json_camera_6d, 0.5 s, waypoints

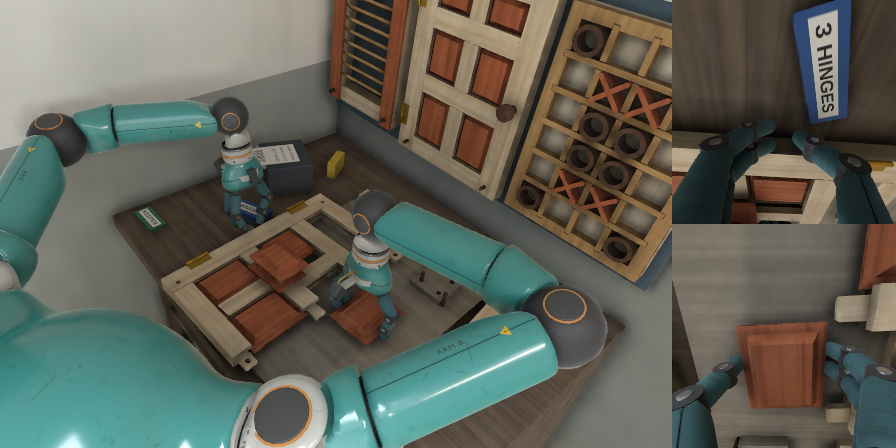R 48 164 913, -5 76 65, -72 -48 51, 84, tips 0 -51 146, 12 50 147, -12 50 147. L -177 -6 1083, 10 84 53, 69 -44 58, 18, tips 0 18 146, 12 -17 147, -12 -17 146. Base. Camera 742, 6 -76 -65
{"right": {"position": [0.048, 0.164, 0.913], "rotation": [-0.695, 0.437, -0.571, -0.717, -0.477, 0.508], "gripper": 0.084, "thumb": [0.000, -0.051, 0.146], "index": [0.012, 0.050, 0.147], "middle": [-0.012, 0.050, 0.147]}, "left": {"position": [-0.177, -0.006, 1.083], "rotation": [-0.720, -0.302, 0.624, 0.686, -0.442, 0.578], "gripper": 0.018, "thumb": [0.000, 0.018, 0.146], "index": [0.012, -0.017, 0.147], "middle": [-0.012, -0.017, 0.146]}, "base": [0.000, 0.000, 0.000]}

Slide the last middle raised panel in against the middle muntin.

{"right": {"position": [0.044, 0.161, 0.917], "rotation": [-0.698, 0.435, -0.569, -0.715, -0.478, 0.511], "gripper": 0.070, "thumb": [0.000, -0.037, 0.146], "index": [0.012, 0.039, 0.147], "middle": [-0.012, 0.039, 0.147]}, "left": {"position": [-0.177, -0.006, 1.083], "rotation": [-0.716, -0.305, 0.628, 0.690, -0.443, 0.572], "gripper": 0.019, "thumb": [0.000, 0.018, 0.145], "index": [0.012, -0.018, 0.147], "middle": [-0.012, -0.017, 0.146]}, "base": [0.000, 0.001, 0.000]}
